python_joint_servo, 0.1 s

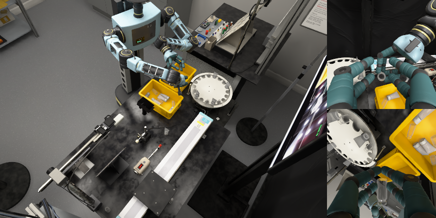R joints 103 13 -99 41 138 -90 149, 579 -32 1036, -19 56 -81, -54 -75 -39, 0, tips 19 -7 130, 19 6 130, -19 17 131, -19 -15 131. L joints 64 13 -65 122 -7 -101 161, 521 -12 1101, 98 -6 -21, -3 -99 12, 27, tips 19 21 131, 19 -22 131, -19 -22 131, -19 22 131. Torso joints 634. Base. Camera 1170 -691 2110, -40 35 -85, 60 80 5
right.servo_j([1.797, 0.225, -1.720, 0.712, 2.407, -1.563, 2.603])
right.gripper.move(0.000)
right.move_thumb(0.019, -0.007, 0.130)
right.move_index(0.019, 0.006, 0.130)
right.move_middle(-0.019, 0.017, 0.131)
right.move_ring(-0.019, -0.015, 0.131)
left.servo_j([1.111, 0.228, -1.139, 2.124, -0.114, -1.762, 2.805])
left.gripper.move(0.027)
left.move_thumb(0.019, 0.021, 0.131)
left.move_index(0.019, -0.022, 0.131)
left.move_middle(-0.019, -0.022, 0.131)
left.move_ring(-0.019, 0.022, 0.131)
torso.move(0.634)
base.move(0.000, 0.000, 0.000)

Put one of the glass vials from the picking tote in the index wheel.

right.move_thumb(0.019, -0.006, 0.130)
right.move_index(0.019, 0.004, 0.129)
right.move_middle(-0.019, 0.012, 0.130)
right.move_ring(-0.019, -0.011, 0.130)
left.servo_j([1.028, 0.226, -1.124, 2.085, -0.189, -1.670, 2.791])
left.move_thumb(0.019, 0.022, 0.131)
